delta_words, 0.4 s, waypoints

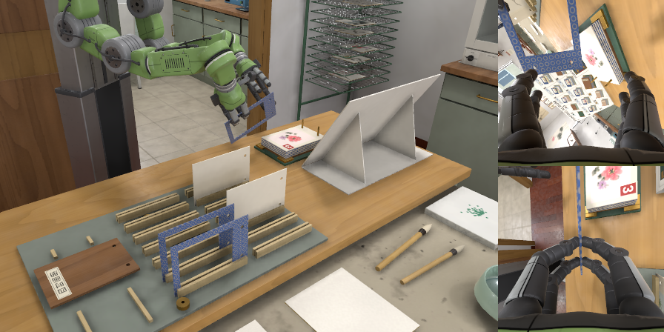R -29 495 1193, 18 83 53, 56 36 -75, 0, tips 18 -7 146, 18 6 146, -18 6 146, -18 -7 146. L 66 492 1366, 55 53 -65, 18 68 71, 126, tips 19 74 147, 18 -74 147, -18 -74 147, -18 74 147. Base. Camera 651, 1 49 87, 100 -2 0

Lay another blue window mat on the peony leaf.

R right 37 down 11 away 80 tipaway 10 cw 3 tipright 1t500515493i500477487m500478488r500522488 L right 0 tipaway 0 close 1t500499500r500499500 B500500500
